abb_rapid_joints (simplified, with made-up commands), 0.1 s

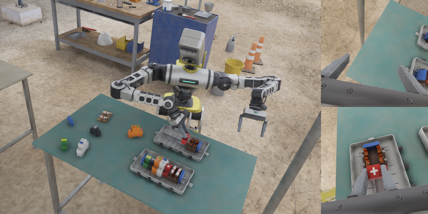R joints 87 40 -91 124 -107 51 22, 391 11 82, 25 59 -77, 92 -38 0, 29. L joints 8 97 7 127 84 -64 -146, 431 338 186, 64 -9 -77, -14 -99 0, 110. Torso joints 356. Base. Camera 1565 -172 1067, -82 1 -58, -7 99 12
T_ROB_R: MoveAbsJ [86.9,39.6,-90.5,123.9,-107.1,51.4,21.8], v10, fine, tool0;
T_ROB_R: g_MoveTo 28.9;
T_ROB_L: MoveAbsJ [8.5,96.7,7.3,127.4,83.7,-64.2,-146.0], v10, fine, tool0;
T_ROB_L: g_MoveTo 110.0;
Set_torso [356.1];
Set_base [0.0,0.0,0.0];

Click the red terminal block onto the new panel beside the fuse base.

T_ROB_R: MoveAbsJ [86.1,38.5,-90.9,122.9,-108.5,51.0,22.2], v50, fine, tool0;
T_ROB_R: g_MoveTo 18.9;
